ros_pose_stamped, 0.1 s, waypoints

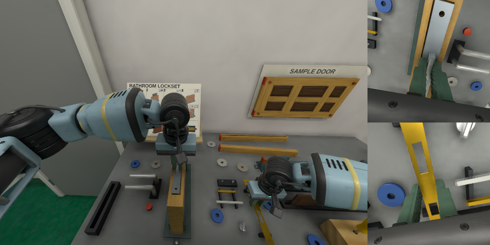R 398 -277 866, 1 2 -100, 0 100 2, 23. L 417 32 1065, 0 -1 -100, 1 100 -1, 9. Base. Head 2 35. Camera 139 3 1430, 82 3 -57, 3 -100 0
right_pose: {position: {x: 0.3977, y: -0.2770, z: 0.8665}, orientation: {x: -0.002, y: 1.000, z: 0.010, w: 0.003}}
right_gripper: {position: 0.0228}
left_pose: {position: {x: 0.4166, y: 0.0323, z: 1.0651}, orientation: {x: 0.004, y: 1.000, z: -0.005, w: 0.001}}
left_gripper: {position: 0.0085}
base: {forward: 0.0000, left: 0.0000, turn_left: 0.000}
head: {pan: 0.034, tilt: 0.603}

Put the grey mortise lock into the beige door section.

right_pose: {position: {x: 0.3982, y: -0.2769, z: 0.8676}, orientation: {x: -0.002, y: 1.000, z: 0.005, w: 0.003}}
right_gripper: {position: 0.0005}
left_pose: {position: {x: 0.4176, y: 0.0323, z: 1.0681}, orientation: {x: 0.002, y: 1.000, z: -0.004, w: 0.006}}
left_gripper: {position: 0.0000}
base: {forward: -0.0003, left: -0.0004, turn_left: -0.001}
head: {pan: 0.037, tilt: 0.590}
